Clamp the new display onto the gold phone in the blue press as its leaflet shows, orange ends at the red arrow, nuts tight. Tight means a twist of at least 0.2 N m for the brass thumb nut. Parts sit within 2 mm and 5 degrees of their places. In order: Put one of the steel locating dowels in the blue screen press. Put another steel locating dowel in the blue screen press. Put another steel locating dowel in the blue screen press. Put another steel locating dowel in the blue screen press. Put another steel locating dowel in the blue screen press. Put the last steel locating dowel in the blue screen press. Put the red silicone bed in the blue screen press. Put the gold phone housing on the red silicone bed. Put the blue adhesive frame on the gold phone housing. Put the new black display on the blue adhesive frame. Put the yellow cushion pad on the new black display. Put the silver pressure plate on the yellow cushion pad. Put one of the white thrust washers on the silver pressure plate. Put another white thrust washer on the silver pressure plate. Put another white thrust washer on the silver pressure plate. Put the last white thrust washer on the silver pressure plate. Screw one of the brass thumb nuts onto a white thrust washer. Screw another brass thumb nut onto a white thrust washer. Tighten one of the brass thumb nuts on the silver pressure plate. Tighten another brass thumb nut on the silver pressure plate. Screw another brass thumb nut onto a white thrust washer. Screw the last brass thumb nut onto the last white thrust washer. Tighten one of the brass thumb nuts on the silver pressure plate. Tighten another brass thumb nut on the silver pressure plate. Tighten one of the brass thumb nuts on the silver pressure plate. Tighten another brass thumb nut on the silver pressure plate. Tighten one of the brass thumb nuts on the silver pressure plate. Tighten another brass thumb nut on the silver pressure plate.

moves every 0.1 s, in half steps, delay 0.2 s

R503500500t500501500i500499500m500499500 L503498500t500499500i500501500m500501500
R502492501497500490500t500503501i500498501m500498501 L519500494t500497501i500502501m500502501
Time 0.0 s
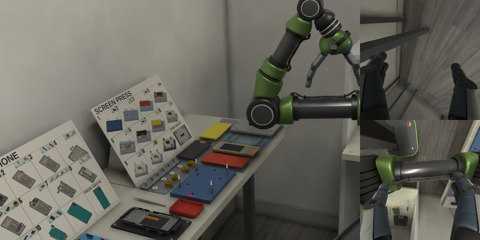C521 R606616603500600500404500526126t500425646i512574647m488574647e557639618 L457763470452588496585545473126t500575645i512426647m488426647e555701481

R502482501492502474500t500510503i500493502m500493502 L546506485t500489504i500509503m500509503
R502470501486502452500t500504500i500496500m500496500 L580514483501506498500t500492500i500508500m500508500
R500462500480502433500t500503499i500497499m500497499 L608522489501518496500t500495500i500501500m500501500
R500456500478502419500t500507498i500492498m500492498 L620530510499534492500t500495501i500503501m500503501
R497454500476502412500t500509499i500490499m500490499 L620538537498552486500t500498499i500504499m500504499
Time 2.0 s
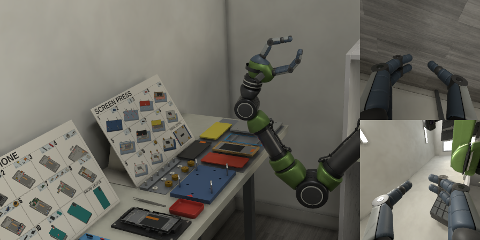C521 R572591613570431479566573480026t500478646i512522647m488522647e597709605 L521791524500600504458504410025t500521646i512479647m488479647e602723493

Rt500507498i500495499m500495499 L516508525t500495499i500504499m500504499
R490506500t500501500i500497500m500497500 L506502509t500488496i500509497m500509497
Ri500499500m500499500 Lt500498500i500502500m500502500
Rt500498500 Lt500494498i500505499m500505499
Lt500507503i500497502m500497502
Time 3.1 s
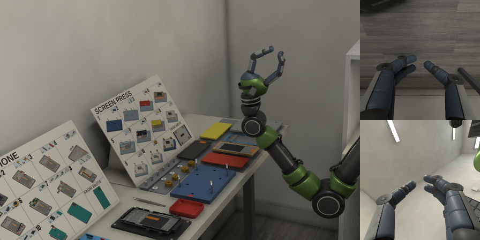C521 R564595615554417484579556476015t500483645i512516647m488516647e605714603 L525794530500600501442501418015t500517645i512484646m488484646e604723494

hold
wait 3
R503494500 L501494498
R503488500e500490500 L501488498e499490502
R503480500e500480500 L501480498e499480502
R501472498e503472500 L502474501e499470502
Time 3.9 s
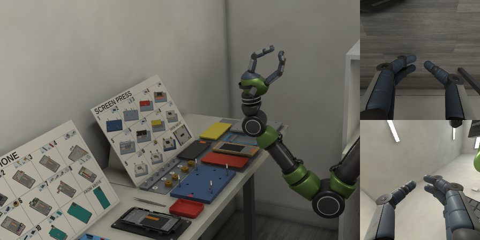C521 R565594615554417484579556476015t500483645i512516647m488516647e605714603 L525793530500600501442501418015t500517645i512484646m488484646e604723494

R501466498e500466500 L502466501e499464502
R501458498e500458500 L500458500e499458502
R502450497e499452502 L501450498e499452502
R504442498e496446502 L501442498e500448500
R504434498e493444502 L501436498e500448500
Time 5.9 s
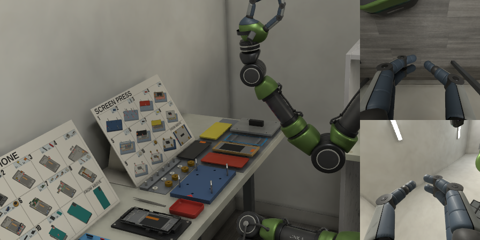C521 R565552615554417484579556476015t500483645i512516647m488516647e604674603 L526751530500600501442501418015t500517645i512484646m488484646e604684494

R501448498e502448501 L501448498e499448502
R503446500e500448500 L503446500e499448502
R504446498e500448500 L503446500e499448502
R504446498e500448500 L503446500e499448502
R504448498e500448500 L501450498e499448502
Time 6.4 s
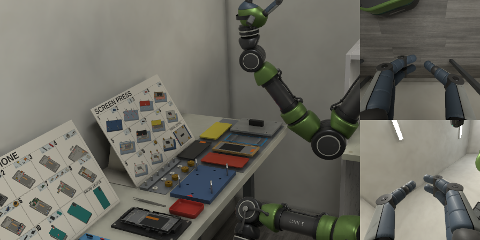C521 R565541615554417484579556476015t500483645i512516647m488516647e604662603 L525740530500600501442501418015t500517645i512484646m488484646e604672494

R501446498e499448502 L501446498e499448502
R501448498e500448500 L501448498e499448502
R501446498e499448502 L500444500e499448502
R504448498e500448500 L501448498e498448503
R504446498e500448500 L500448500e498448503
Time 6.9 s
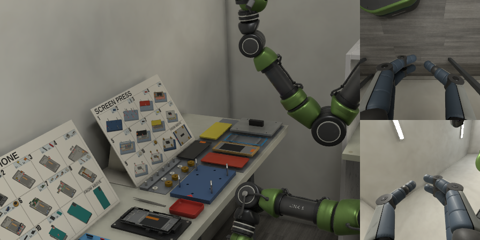C521 R565530615554417484579556476015t500483645i512516647m488516647e604651603 L526729530500600501442501418015t500517645i512484646m488484646e605661493

R504446498e500448500 L501448498e499448502
R503446500e500448500 L503446500e499448502
R501448498e500448500 L503448500e499448502
R501450498e502448501 L503450500e498448503
R502448497e500448500 L501448498e498448503
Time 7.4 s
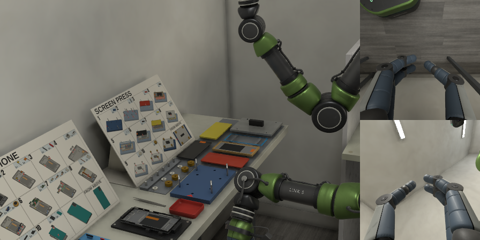C521 R565517615554417484579556476015t500483645i512516647m488516647e604638603 L526716530500600501442501418015t500517645i512484646m488484646e605648493

R504448498e500448500 L500448500e498448503
R504446498e500448500 L500446500e498448503
R503446500e499448502 L501446498e499448502
R503446500e499448502 L501446498e499448502
R503448500e500448500 L501448498e499448502
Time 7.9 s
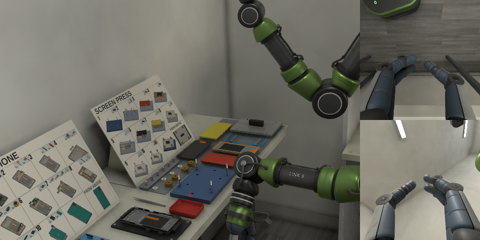C521 R565507615554417484579556476015t500483645i512516647m488516647e604629603 L525707530500600501442501418015t500517645i512484646m488484646e604639494

R502452497e503450500 L503452500e498448503
R502458497e507452498 L503458500e496448502
R502466497e507460498 L503466500e496454502
R504474498e506470499 L501474498e496468502
R503484500e502482501 L500484500e496482502
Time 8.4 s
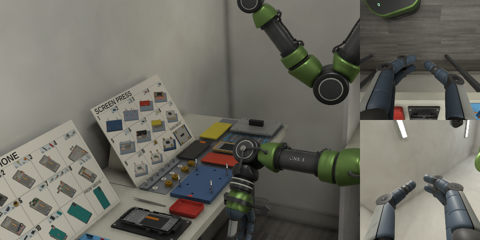C521 R565497615554417484579556476015t500483645i512516647m488516647e605616603 L526696530500600501442501418015t500517645i512484646m488484646e604626494

hold
hold
L501496498
hold
hold
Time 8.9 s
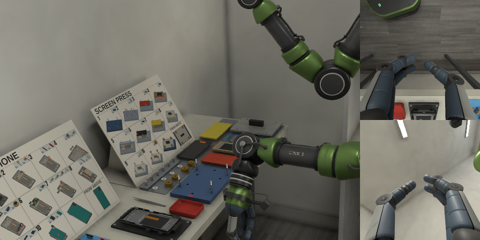C521 R565495616554417484579556476015t500483645i512516647m488516647e605614603 L525694530500600501442501418015t500517645i512484646m488484646e604623494

hold
R504496498 L503496500
R502486497e500488500 L503488500e499488502
R502472497e500474500 L501472498e498472503
R504454498e497456500 L501454498e498456503
R504440498e493446502 L501440498e499450502
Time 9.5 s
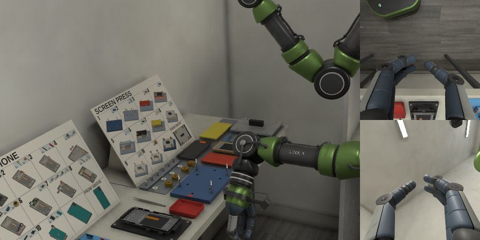C521 R565493615554417484579556476015t500483645i512516647m488516647e605612603 L526692530500600501442501418015t500517645i512484646m488484646e604622494

R504434498e490442503 L503434500e499448502
R504438498e493444502 L503440500e499448502
R501442498e496446502 L501444498e499448502
R501448498e500448500 L501448498e496448502
R501448498e500448500 L501446498e498448503
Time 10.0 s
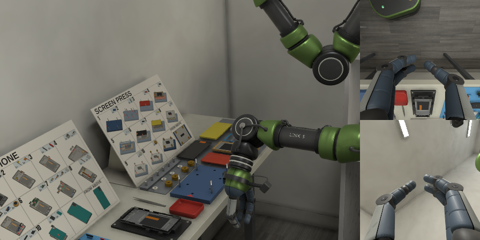C521 R565481615554417484579556476015t500483645i512516647m488516647e604603603 L526681530500600501442501418015t500517645i512484646m488484646e605613493

R504448498e502448501 L503448500e498448503
R504450498e503450500 L503450500e498448503
R504458498e508452499 L503460500e495448504
Re508468499 L501474498e495462504
hold
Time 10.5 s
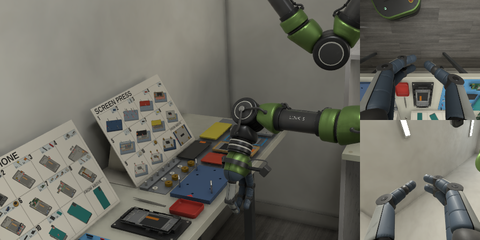C521 R565470615554417484579556476015t500483645i512516647m488516647e604590603 L526669530500600501442501418015t500517645i512484646m488484646e605600493

hold
hold
R479510502496504485500
R452526504494510465500
R420552507489516444500
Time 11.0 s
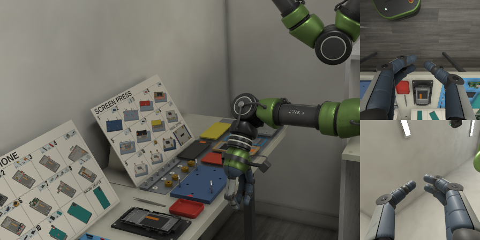C521 R564469616552416484580554475015t500483645i512516647m488516647e606588603 L525668530500600501442501418015t500517645i512484646m488484646e604597494

R400572507489522432500 L503498500
R390592503492526424500
R391604498496526425500
R396614492502526427500
R402620487507526430500
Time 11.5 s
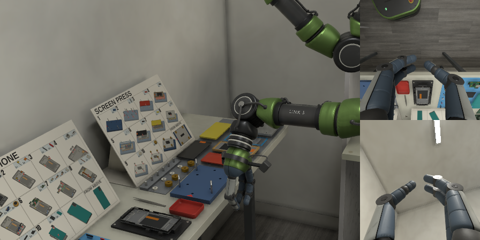C521 R544482617511402486591515461015t500483645i512516647m488516647e617593599 L526668530500600501442501418015t500517645i512484646m488484646e604597494

R412626484512524434500
R420630480515522436500
R431634476520518437500
R439636472523514440500
R447640468524512441500
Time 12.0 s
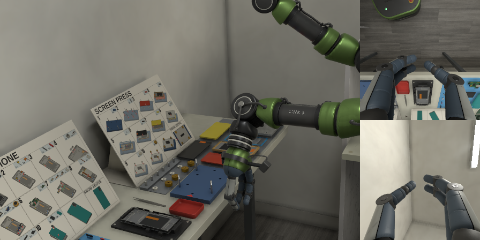C521 R521512615455412482577472443015t500483645i512516647m488516647e633598594 L525668530500600501442501418015t500517645i512484646m488484646e604597494

R452642467528510443500
R459644464529508444500
R466646462534506445500
R476648459535504446500
R483650460537500448500
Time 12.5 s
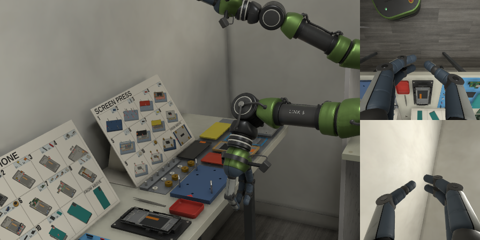C521 R509544608422444473556456430015t500483645i512516647m488516647e641599591 L525668530500600501442501418015t500517645i512484646m488484646e604597494

R493648460538496449500
R500646460540494450500
R510646460542490451500
R519646462543488452500
R528646463545486454500
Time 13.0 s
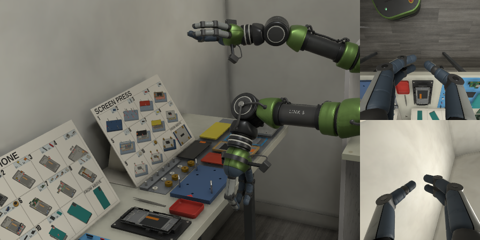C521 R507577599409486461541459419015t500483645i512516647m488516647e647599590 L525668530500600501442501418015t500517645i512484646m488484646e604597494

R535644464546482455500
R542644464546478455500
R548642466548474456500
R556640469551470456500
R563640470554468455500
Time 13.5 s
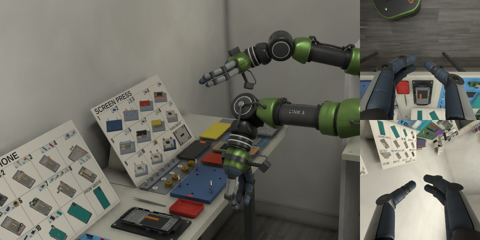C521 R514610591418531452541474413015t500483645i512516647m488516647e652599589 L525668530500600501442501418015t500517645i512484646m488484646e604597494

R569638474555462456500
R574634481558458456500
R580626487561450458500
R581620496563446460500
R579610502563442460500
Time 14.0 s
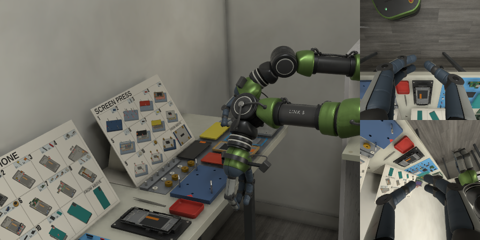C521 R527638586446570454558491419015t500483645i512516647m488516647e654599589 L525668530500600501442501418015t500517645i512484646m488484646e604597494

R573600510563438462500
R564586515564436465500
R556574519560436470500
R542554521552442474500
R530538520540452480500
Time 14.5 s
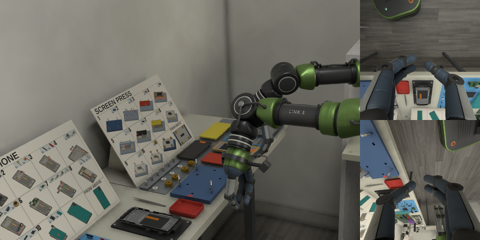C521 R545663588489598483589502455015t500483645i512516647m488516647e653599590 L525668530500600501442501418015t500517645i512484646m488484646e604597494

R516520512526470489500
hold
hold
hold
hold
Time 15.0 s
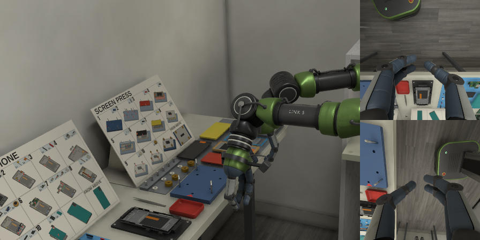C521 R549668591500600500597500475015t500483645i512516647m488516647e651599590 L525668530500600501442501418015t500517645i512484646m488484646e604597494

B504499498
B512496495
R499500502 B521493491
B528491488
R495504506 B536489485
B542486483
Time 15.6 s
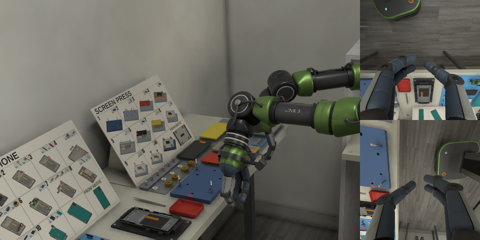C521 R545668596500600501596501473015t500483645i512516647m488516647e646599595 L521667535500600501441501419015t500517645i512484646m488484646e596597500

B547484480
B551483478
B555482476
B556482476
B556481476
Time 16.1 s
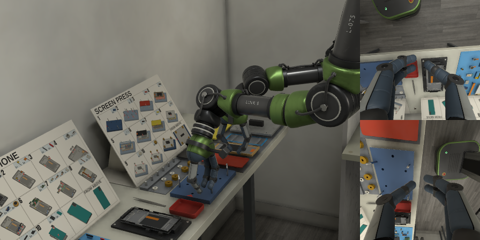C521 R530668616500600500594500467015t500483645i512516647m488516647e632599607 L501668557500600501436501423015t500517645i512484646m488484646e577597515

B556481476
B554482477
B551484478
B546485480
B540487483
